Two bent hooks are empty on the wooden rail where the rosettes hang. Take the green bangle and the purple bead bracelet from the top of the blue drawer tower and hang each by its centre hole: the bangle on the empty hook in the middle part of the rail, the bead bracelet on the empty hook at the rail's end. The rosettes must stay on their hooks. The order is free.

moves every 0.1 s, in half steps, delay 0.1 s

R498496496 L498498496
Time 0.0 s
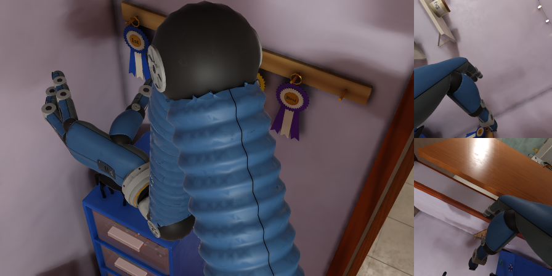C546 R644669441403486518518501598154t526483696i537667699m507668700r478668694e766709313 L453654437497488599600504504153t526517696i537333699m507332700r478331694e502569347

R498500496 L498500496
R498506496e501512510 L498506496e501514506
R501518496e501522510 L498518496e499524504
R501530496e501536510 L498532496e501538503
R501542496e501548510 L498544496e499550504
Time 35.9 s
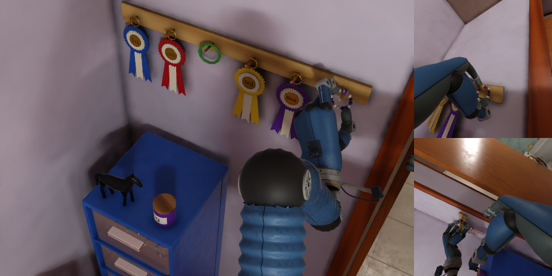C546 R644729441403486518518501598154t526483696i537667699m507668700r478668694e765770313 L592702486545511589553577464028t529462677i530388680m511428601r482431590e530643366

L497496493t500497500i500504499
L495496489t500499500i500501500
L490496479t500500499i500499501
L482494469t498502503i499498505e500492493
L475494452t502506507i499496507
L466494439t497506513i497492516m500501506r500502505
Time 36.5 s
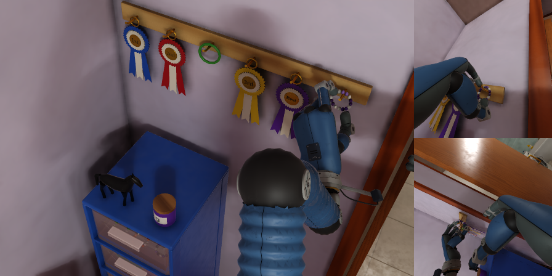C546 R644729441403486518518501598154t526483696i537667699m507668700r478668694e765770313 L590702483545511589553576464031t528464679i529386683m511428601r482431590e529642366

L460496427t498512516i498486514m500502511r500502508
L456496422t500514512i499488508m500502512r500502508
L454496418t501512506i500492503m499500510r500501508
L453496415t501506501m499500507r500502507
L455498417t501503500r500502506
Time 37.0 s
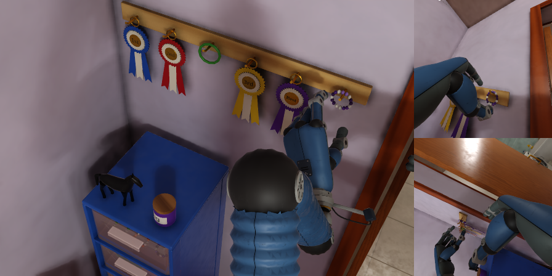C546 R644729441403486518518501598154t526483696i537667699m507668700r478668694e766770313 L582701468545511589553576463056t528481698i527368700m511430616r482434602e525636360

L456496422t499501500m500500502
L464498432t498501501
L469498443
L474498453t499500500
L479498464
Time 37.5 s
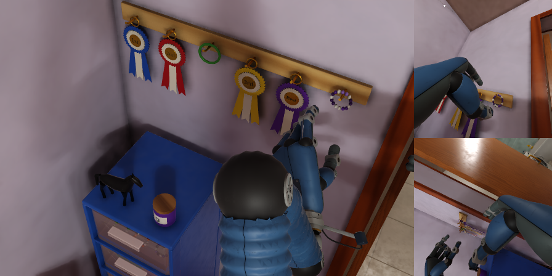C546 R644729441403486518518501598154t526483696i537667699m507668700r478668694e766770313 L575701454545511589553576463059t527484698i527368700m510430619r482436606e520632355

L485498476
hold
hold
hold
hold
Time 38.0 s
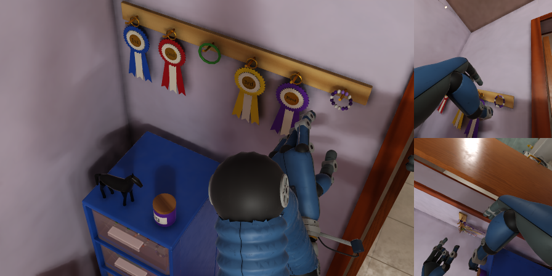C546 R644729441403486518518501598154t526483696i537667699m507668700r478668694e766770313 L573702451545511589553576463058t527483698i527368700m510430619r482436606e518631354

hold
hold
hold
hold
hold
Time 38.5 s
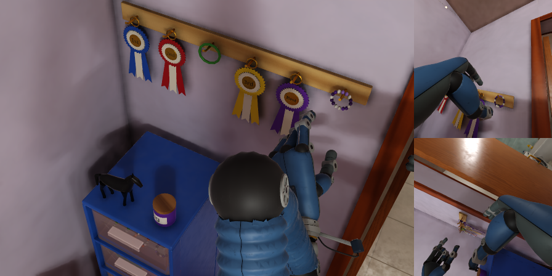C546 R644729441403486518518501598154t526483696i537667699m507668700r478668694e766770313 L573702451545511589553577464058t527483698i527368700m510430619r482436606e518631354

done
